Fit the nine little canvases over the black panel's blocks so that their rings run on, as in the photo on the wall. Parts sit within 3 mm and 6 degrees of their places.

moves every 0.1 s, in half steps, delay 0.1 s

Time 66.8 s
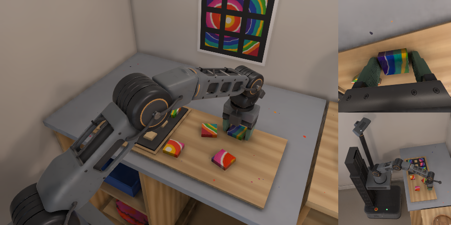C540 R554657404500600500580500440065e487586357

hold
hold
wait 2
R500498500500500500492
R500488500
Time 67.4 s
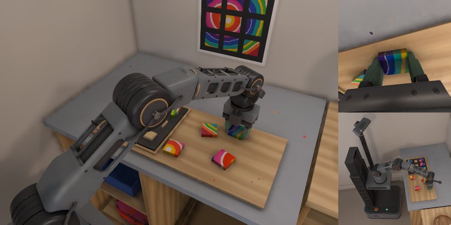C540 R554657404500600500580500440050e487586357

R500474500
R493460502
R480450502
R454450507500498500500
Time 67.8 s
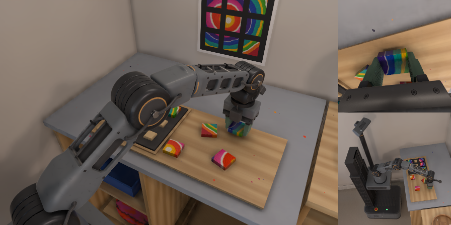C540 R554651404500600500580500440050e485583356

R428458515500496500500
R405476517500496500500
R391492519500496500500
R386498520500494500500
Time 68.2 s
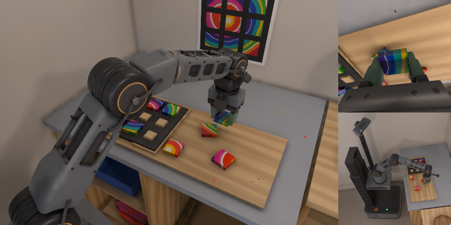C540 R540644407501600500582499442049e476573355

R384502521500494503500
R384506521500494503500
R387508521
R394508519500496500500
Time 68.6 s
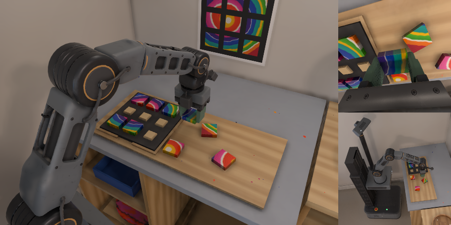C540 R515644412500600500584500446049e462564352

R405508517500496500500
R432506513499496502500
R457502510
R481500505
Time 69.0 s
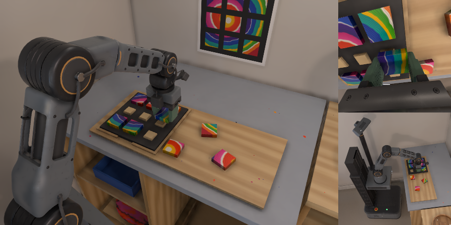C540 R494646416500600500586499448049e453560351

R494500501
hold
hold
R500512500
